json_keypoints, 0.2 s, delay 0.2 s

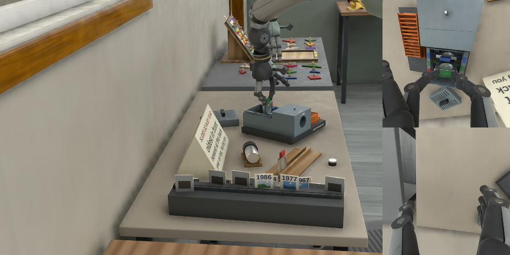R 396 -411 197, 0 0 -100, 0 100 0, 126, tips 0 -75 145, 23 74 147, 0 74 147, -23 74 147. L 497 -6 135, -13 -13 -98, 72 67 -18, 20, tips 0 17 144, 23 -104 128, 0 -20 147, -23 -103 128. Base. Camera 880 1815 702, -6 -94 -34, -100 8 -6
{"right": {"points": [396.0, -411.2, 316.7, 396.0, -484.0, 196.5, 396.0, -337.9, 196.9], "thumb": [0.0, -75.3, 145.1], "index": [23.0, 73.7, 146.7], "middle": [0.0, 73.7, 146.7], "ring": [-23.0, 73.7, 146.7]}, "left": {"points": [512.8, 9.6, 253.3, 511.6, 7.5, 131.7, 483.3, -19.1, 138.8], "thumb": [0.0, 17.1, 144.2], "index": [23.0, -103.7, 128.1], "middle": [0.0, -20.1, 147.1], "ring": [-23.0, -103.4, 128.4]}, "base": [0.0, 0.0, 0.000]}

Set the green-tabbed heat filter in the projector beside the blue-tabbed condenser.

{"right": {"points": [396.0, -411.5, 316.6, 396.0, -484.2, 196.4, 396.0, -338.1, 196.8], "index": [23.0, 73.6, 146.8]}, "left": {"points": [502.1, -1.6, 246.1, 502.0, -2.3, 125.4, 484.1, -19.2, 128.1], "thumb": [0.0, 7.2, 140.2], "index": [23.0, -103.6, 128.2], "middle": [0.0, -5.7, 142.1], "ring": [-23.0, -103.1, 128.7]}, "base": [0.0, 0.1, 0.000]}
